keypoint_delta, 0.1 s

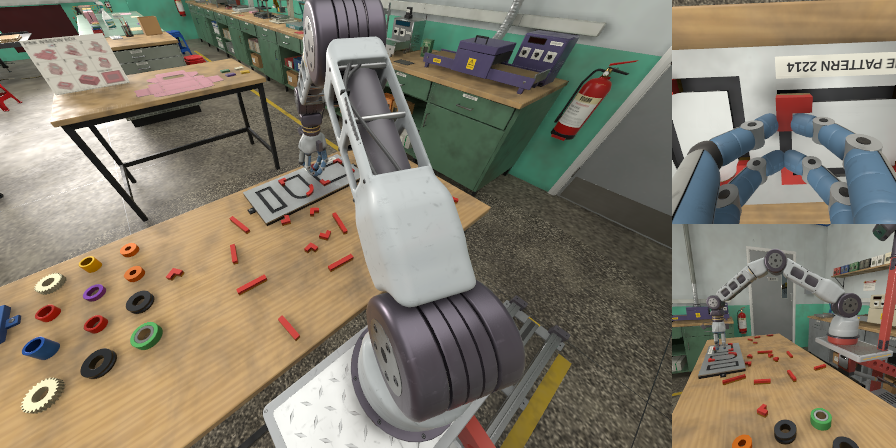R -80 523 760, 0 100 1, 81 -1 59, 8, tips 19 -11 146, 18 13 146, -18 5 145, -18 -6 145. Base. Head -36 47. Camera 574, 0 74 68, 100 0 0

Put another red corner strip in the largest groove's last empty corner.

R500502500506500506493500497t500510495i500484493m500486493r500514493 B500500500 E501500
